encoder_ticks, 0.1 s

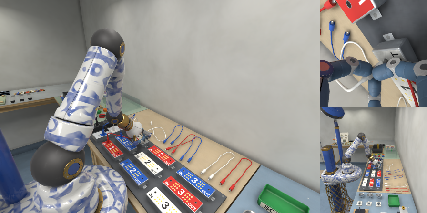R joints -21 33 23 133 -118 42 32, 475 213 51, 67 -2 -74, -33 89 -32, 6, tips 0 -11 133, 7 4 128, -12 9 133. Torso joints 569. Base. Camera 42 -385 538, 62 69 -37, 75 -66 1
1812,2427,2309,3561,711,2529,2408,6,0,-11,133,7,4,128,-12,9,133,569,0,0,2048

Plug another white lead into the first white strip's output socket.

1825,2412,2306,3544,773,2458,2339,0,0,-5,129,7,4,130,-6,3,128,568,0,0,2048
